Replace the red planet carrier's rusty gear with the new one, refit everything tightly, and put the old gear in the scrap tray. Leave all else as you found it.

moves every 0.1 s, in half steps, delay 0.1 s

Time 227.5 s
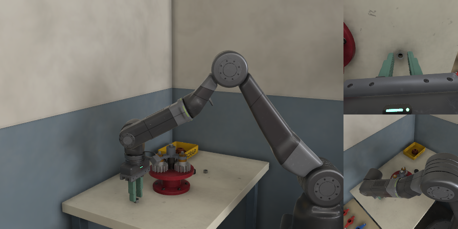C512 R468637529500600500451500413028e540524505

R502506499
hold
R503500501500500500472
hold
R502498499
hold
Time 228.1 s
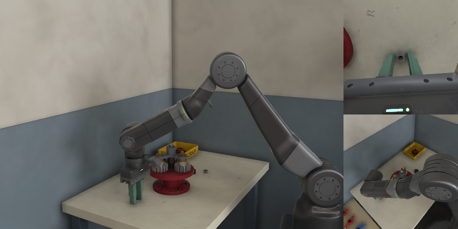C512 R468638529500600500451500413028e539524505

hold
hold
hold
hold
R502486499500498500500
R502468499500490500500
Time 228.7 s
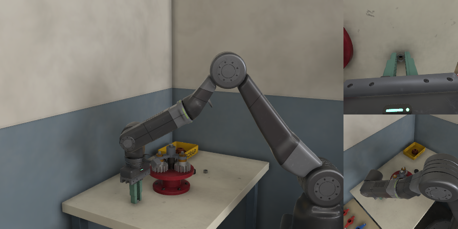C512 R468637529500600500452500412016e540524505

R503446501500462500500
R503428501500432500500
R503416501500416500500
R503408501500408500500
R506408505499406498500
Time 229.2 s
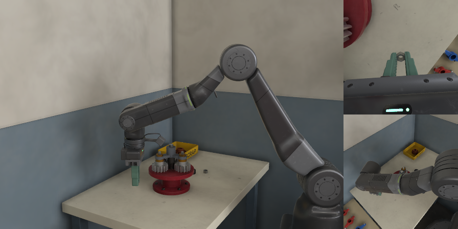C512 R468617530499600500513500401016e548517504

R509412510499406498500
R515424516500404500500
R520434523500404500500
R524448530500404500500
R527458534500404500500
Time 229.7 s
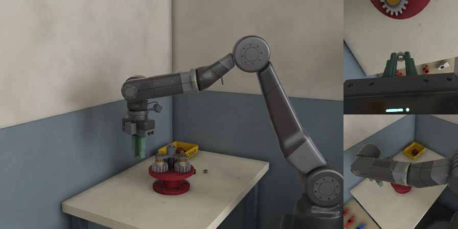C512 R473596536500600500591500459016e556512506

R533472540500404500500
R539482546500406500500
R549496556500406500500
R553506563500406500500
R543518552500410500500
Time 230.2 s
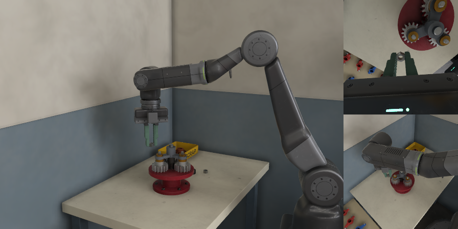C512 R484594549500600499592500538016e564509510

R529526533502420499500
R515526516503442501500
R506518506501468502500
R503510501500486500500
R501502497
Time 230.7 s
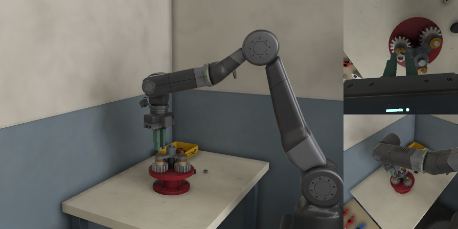C512 R487600554500600500566500576016e564509512

R501498497
hold
hold
R502502499
R502504499
R502506499
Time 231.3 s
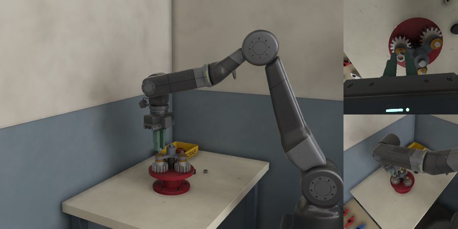C512 R487600554500600500565500576016e564509512

R502508499
R502506499
R502504499
R502502499
R502502499
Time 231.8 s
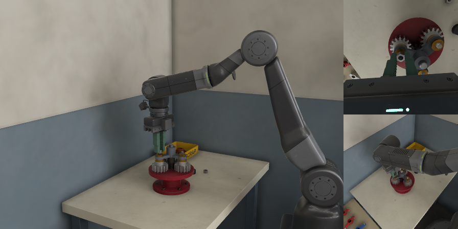C512 R487602554500600500565500576016e563509512

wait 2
R502502499500544500500
R502502499500590500500
R502502499500606500500
R502502499500608500500
R502502499500608500500
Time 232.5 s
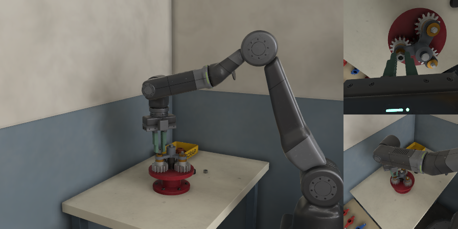C512 R487602554500600500598500522016e563509513

R502502499500608500500
R502502499500608500500
R502502499500608500500
R502502499500606500500
R502502499500606500500
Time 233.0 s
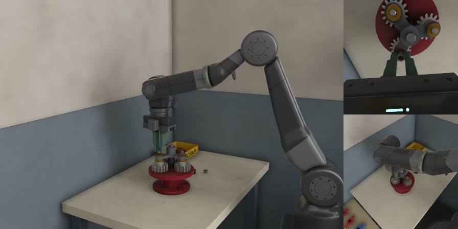C512 R487602554500600500569500428016e563509513

R502502499500608500500
R502502499500608500500
R502502499500608500500
R502502499500608500500
R502502499500608500500
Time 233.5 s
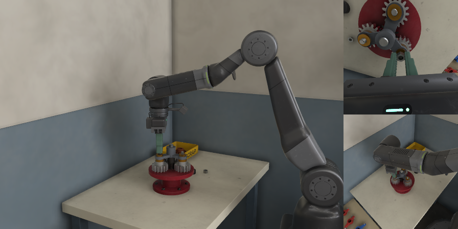C512 R487602554500600500475500403016e563509512

R502502499500608500500
R502502499500608500500
R502502499500608500500
R502502499500608500500
R502502499500606500500
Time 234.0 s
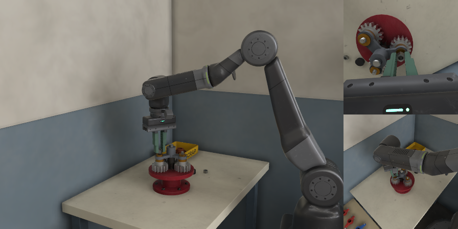C512 R487602554500600500404500472016e563509512

R502502499500606500500
R502502499500608500500
R502502499500608500500
R502502499500608500500
R502502499500608500500
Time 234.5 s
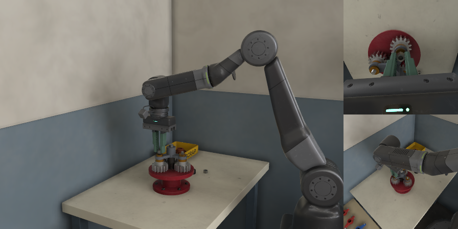C512 R487602554500600500425500567016e563509512

R502502499500608500500
R502502499500608500500
R502502499500600500500
R502502499500562500500
R502502499500522500500
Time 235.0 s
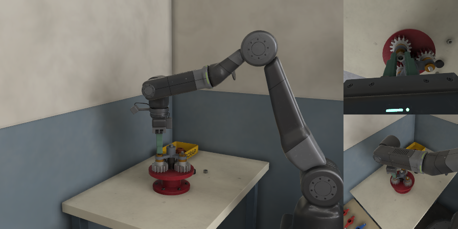C512 R487602554500600500513500599016e563509513

hold
hold
R502502499500500500510
hold
hold
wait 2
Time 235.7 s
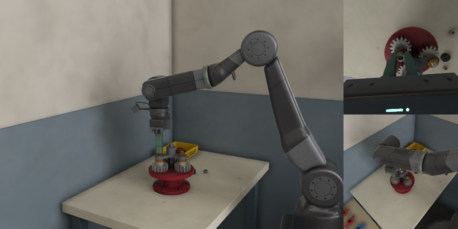C512 R487602554500600500515500599026e563510513

hold
R502498499500492500500
R502496499500456500500
R502496499500416500500
R502498499500398500500
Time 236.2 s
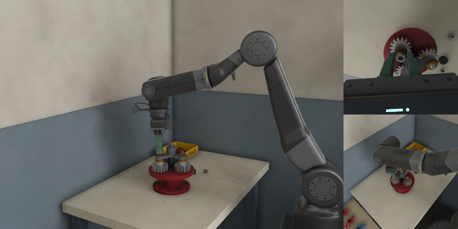C512 R487602554500600500492500600026e563509513

R502498499500396500500
R502498499500396500500
R502498499500396500500
R502500499500396500500
R502500499500394500500
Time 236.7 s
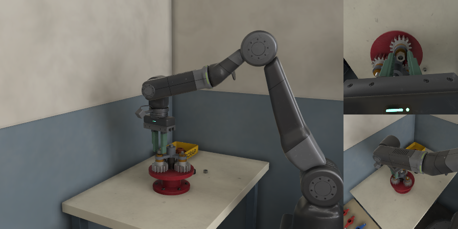C512 R487602554500600500407500538026e563509512

R502498499498394501500
R502498499498396501500
R502498499500396500500
R502500499500396500500
R502500499500396500500
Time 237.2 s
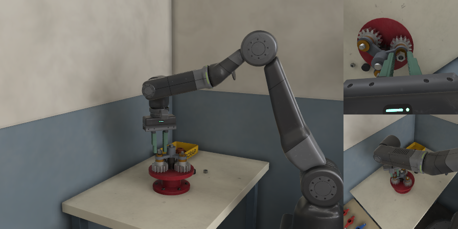C512 R487602554500600500413500450026e563509513

R502498499500396500500
R501498497500394500500
R501498497500394500500
R502498499500396500500
R502498499501396502500
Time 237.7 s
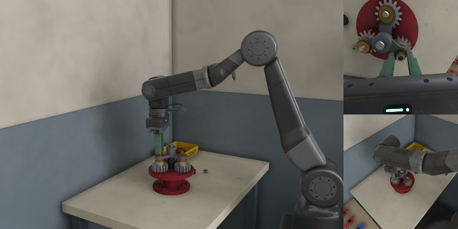C512 R487602554500600500496500400026e563509513

R502500499501396502500
R502500499500396500500
R500498500500396500500
R500498500500394500500
R502498499502394499500
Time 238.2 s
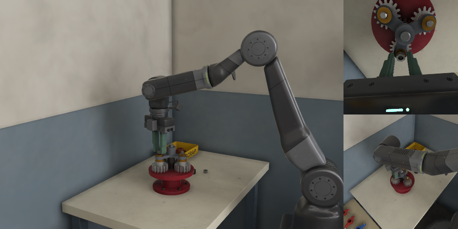C512 R487602554500600500582500443026e563509513

R502500499500396500500
R502498499500396500500
R502498499501402502474
R502498499501440502500
R502500499500480500500
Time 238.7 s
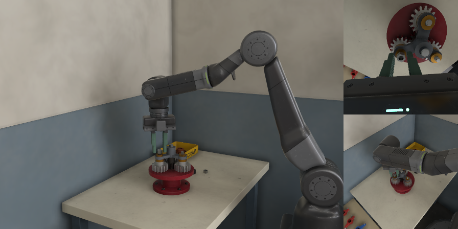C512 R487602554500600500594500533026e563509512

R502500499
hold
hold
R502498499500508500500
R502500499500546500500
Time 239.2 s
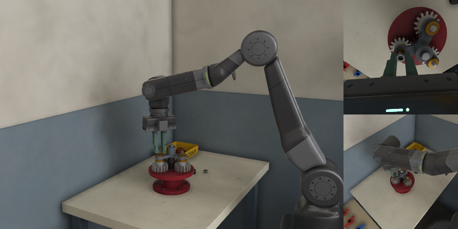C512 R487602554500600500594500534016e563509512

R502500499500584500500
R502500499500600500500
R502500499500604500500
R502500499500606500500
R502500499500606500500
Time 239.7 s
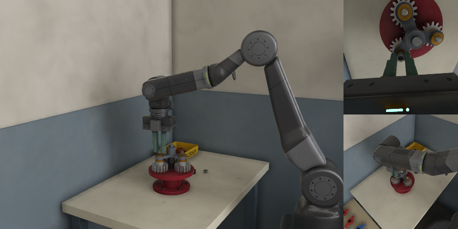C512 R487602554500600500584500446016e563509512

R502500499500604500500
R502500499500604500500
R502500499500604500500
R500500500500604500500
R500500500500606500500
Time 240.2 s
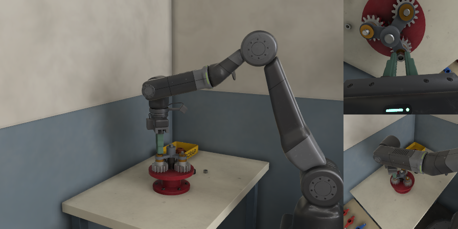C512 R487602554500600500500500400016e563510513

R500500500501606502500
R500500500501604502500
R500500500500604500500
R500500500500606500500
R500500500501606502500
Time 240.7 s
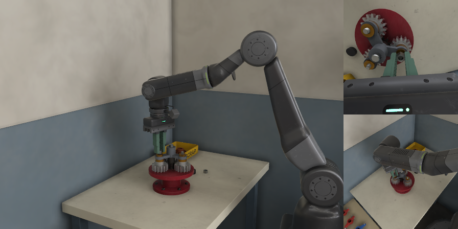C512 R487602554500600500415500447016e563510513

R500500500501604502500
R502500499500604500500
R502500499500604500500
R502500499500604500500
R502500499500606500500
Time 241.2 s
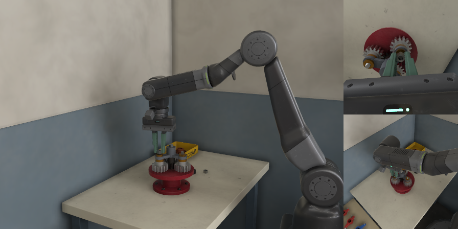C512 R487602554500600500410500543016e563510513

R502500499500606500500
R502500499500604500500
R502500499500604500500
R502500499500604500500
R502500499500598500500
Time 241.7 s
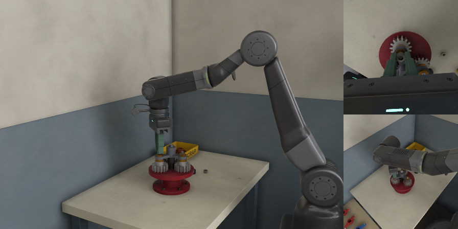C512 R487602554500600500488500599016e563509513

R502498499500560500500
R502498499500520500500
hold
hold
R502498499500500500510
hold
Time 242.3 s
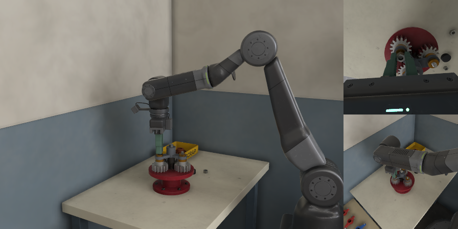C512 R487602554500600500515500599016e563509513

hold
hold
R502500499500492500500
R502500499500456500500
R502498499500416500500
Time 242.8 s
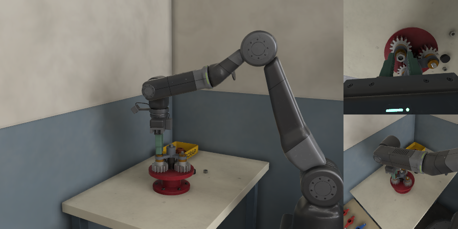C512 R487602554500600500501500600026e563509513

R502498499500398500500
R502498499500396500500
R502500499500396500500
R502500499500394500500
R502498499500394500500
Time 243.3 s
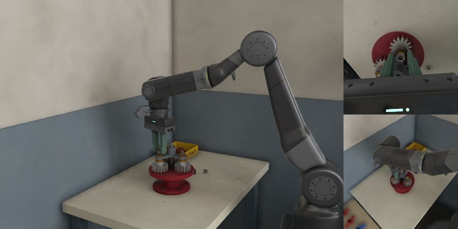C512 R487602554500600500416500555026e563510513

R502498499500396500500
R502498499500396500500
R502498499500396500500
R502498499500396500500
R502500499500396500500
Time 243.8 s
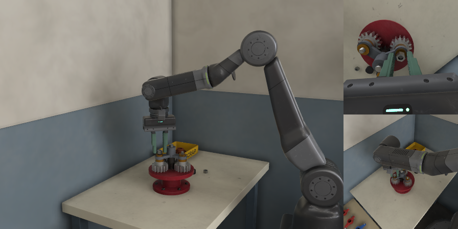C512 R487602554500600500413500450026e563509512

R502500499500394500500
R502498499500394500500
R502498499500396500500
R502498499500396500500
R502500499500396500500
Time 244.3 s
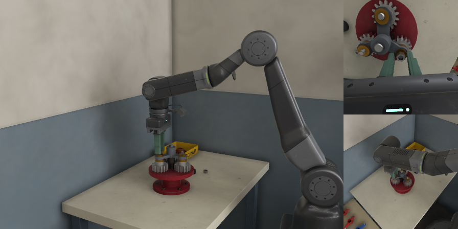C512 R487602554500600500486500401026e563509512

R502500499500396500500
R502498499500396500500
R502498499500396500500
R502498499500394500500
R502498499500394500500
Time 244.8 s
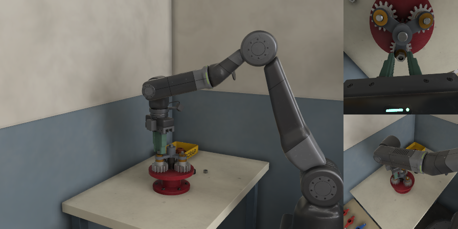C512 R487602554500600500576500435026e563509513

R502498499500396500500
R501500497500396500500
R501500497500396500500
R502498499501402502500
R502498499501440502500
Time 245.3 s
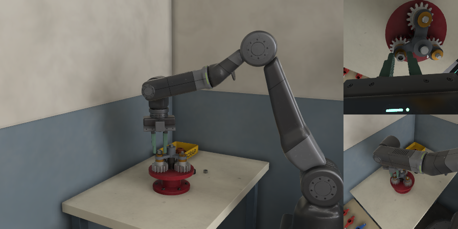C512 R487602554500600500594500533026e563509512

R502498499500480500500
hold
R500500500500500500474
hold
R502498499
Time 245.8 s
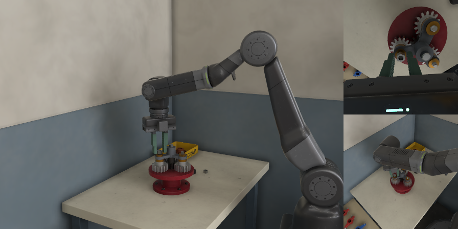C512 R487602554500600500593500537026e563510513

hold
hold
hold
R502498499500508500500
R502498499500546500500
